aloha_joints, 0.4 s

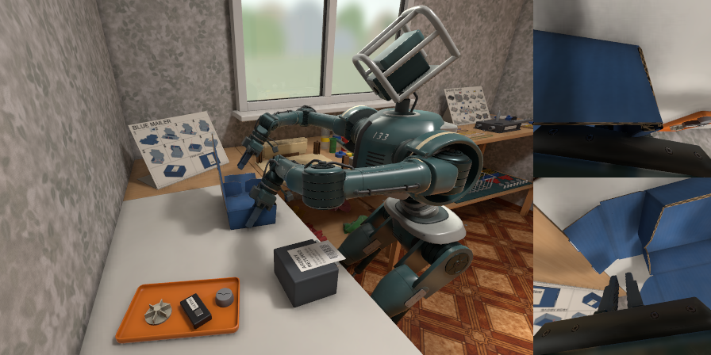R joints 91 69 -85 118 67 -69 48, 510 -283 109, 59 6 -81, -9 100 1, 14. L joints 92 10 -102 98 57 -89 92, 503 10 21, 55 17 -82, -6 98 17, 22. Torso joints 250. Base. Camera 536 751 495, -12 -91 -40, -99 14 -3
[1.606, 0.180, -1.785, 1.709, 0.992, -1.545, 1.600, 0.20, 1.584, 1.197, -1.483, 2.059, 1.174, -1.210, 0.844, 0.12, 0.250, 0.000, 0.000, 0.000]

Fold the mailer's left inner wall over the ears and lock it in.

[1.577, 0.159, -1.835, 1.688, 0.941, -1.539, 1.632, 0.19, 1.584, 1.190, -1.484, 2.045, 1.179, -1.209, 0.837, 0.12, 0.249, 0.000, 0.000, 0.000]
